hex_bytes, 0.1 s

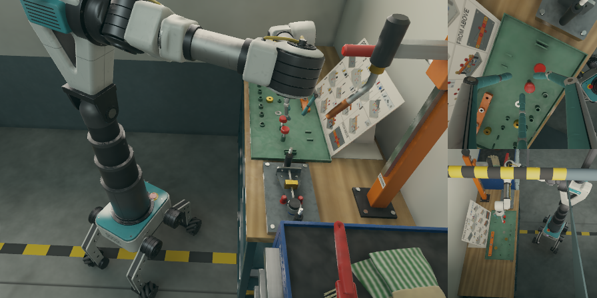R 273 696 853, 9 99 -6, -99 10 12, 56, tips 0 -34 199, 30 17 199, -30 17 199. Base. Camera 1583, 1 72 69, 100 -2 0

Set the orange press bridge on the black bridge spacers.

6D77BC8218148067F1AE9800800800800800800800800800800800800
